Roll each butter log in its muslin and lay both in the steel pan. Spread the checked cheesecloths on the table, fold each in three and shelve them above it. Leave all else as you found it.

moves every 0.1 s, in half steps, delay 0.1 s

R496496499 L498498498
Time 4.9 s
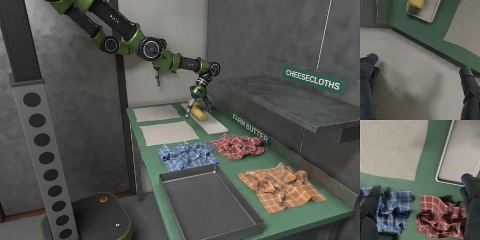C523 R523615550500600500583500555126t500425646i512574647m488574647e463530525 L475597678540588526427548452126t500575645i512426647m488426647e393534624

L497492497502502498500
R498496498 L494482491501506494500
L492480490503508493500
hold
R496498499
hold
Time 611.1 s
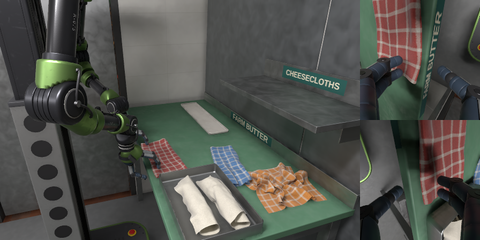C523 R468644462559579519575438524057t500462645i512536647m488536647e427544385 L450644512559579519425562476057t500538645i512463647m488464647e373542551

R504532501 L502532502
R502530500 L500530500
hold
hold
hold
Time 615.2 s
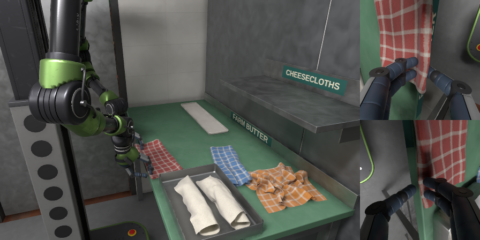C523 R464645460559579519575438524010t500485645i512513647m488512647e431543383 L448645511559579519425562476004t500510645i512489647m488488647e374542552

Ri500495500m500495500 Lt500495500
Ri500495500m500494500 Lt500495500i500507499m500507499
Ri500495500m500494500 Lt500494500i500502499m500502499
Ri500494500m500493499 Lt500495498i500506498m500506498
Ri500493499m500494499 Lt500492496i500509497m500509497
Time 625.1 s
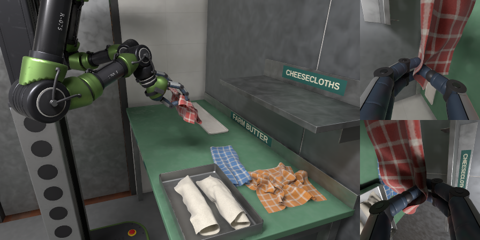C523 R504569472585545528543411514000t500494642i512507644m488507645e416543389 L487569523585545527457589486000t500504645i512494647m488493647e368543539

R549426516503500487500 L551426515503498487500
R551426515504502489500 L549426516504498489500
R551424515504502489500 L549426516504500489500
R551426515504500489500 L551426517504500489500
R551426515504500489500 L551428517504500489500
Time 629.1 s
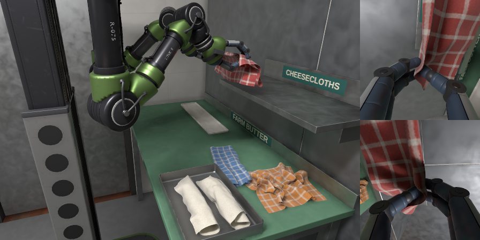C523 R553531459592526529524403508000t500495642i512507644m488507645e457551394 L536532510592526530476597492000t500504645i512494647m488493647e421551505

hold
hold
hold
hold
hold
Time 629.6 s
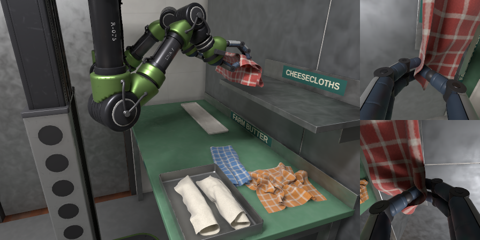C523 R553531458592526529524403508000t500495642i512507644m488507645e457551394 L537532509592526530476597492000t500504645i512494647m488493647e421551505

hold
R511498502 L511498502
R526498506 L526498506
R546498512500500502500 L546498514500500502500
R564500519498500502500 L562500519
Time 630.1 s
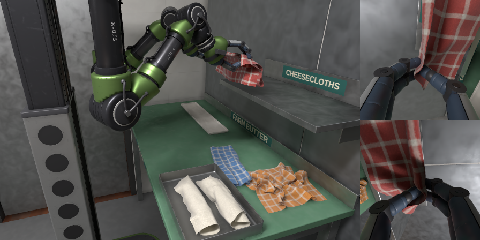C523 R555531459592526529524403508000t500495642i512507644m488507645e458551396 L538531510592526530476597492000t500504645i512494647m488493647e423551504

R572500521499500504500 L573500523499500504500
R577500522 L577500522
R577500522498500502500 L575498522
R574500520498500502500 L573498523498500502500
R572498521498500502500 L573498523
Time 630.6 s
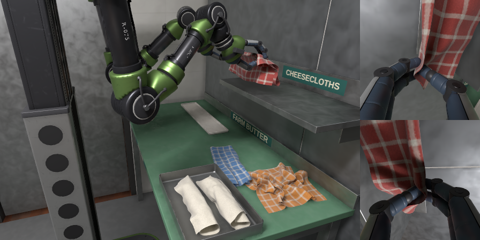C523 R570532463591528529527404508000t500495642i512507644m488507645e470551405 L554532514591528530473596491000t500504645i512494647m488493647e438551503

R572500521 L573500523499500504500
R575500522499500504500 L575500522
R577502522 L575500522499502504500
R575502522499498504500 L575500524499502504500
R575504522497498507500 L573502525499500506500
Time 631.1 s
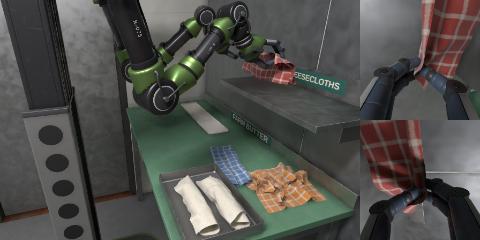C523 R587532468591530529529405509000t500495642i512507644m488507645e483547414 L570532519590531530471595490000t500504645i512494647m488493647e454547504

R573504523497500507500 L573504523497500507500
R573506523498500509500 L573506523497500507500
R573508523497500507500 L573508523497500507500
R572510521497500507500 L571510523498500509500
R562508519497500507500 L560510519
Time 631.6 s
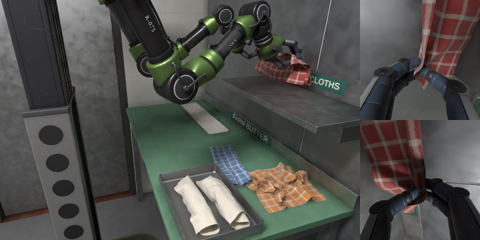C523 R603534473589536529534407511000t500495642i512507644m488507645e496542420 L587534524589535529466594489000t500504645i512494647m488493647e469542506

R546506512 L546508514499500504500
R524502507 L525504509498500502500
R509500502
hold
hold
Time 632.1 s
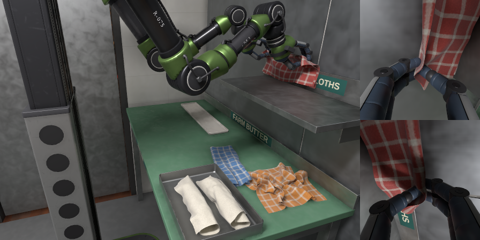C523 R613536477588539528537408512000t500495642i512507644m488507645e504537424 L596536527588539529463592488000t500504645i512494647m488493647e477537507

hold
hold
hold
hold
hold
